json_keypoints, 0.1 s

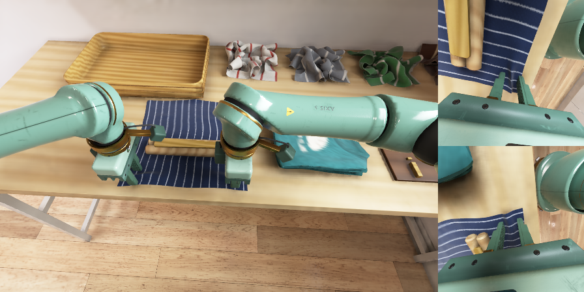R 427 -23 793, 0 -1 -100, -100 1 0, 27. L 421 213 793, 0 0 -100, -100 1 0, 26. Base. Head 3 54. Camera 194 4 1237, 58 3 -81, 5 -100 0
{"right": {"points": [427.1, -21.9, 913.2, 450.5, -22.8, 793.1, 403.4, -22.5, 793.2]}, "left": {"points": [421.8, 212.6, 913.2, 398.3, 213.0, 793.2, 444.7, 212.7, 793.1]}, "base": [0.0, 0.0, 0.000], "head": [0.050, 0.950]}

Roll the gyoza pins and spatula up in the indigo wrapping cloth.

{"right": {"points": [430.6, -22.7, 909.7, 451.4, -23.5, 789.7, 409.3, -23.3, 789.7]}, "left": {"points": [424.1, 213.7, 909.7, 402.6, 214.2, 789.7, 445.0, 213.9, 789.6]}, "base": [0.1, 0.2, 0.000]}
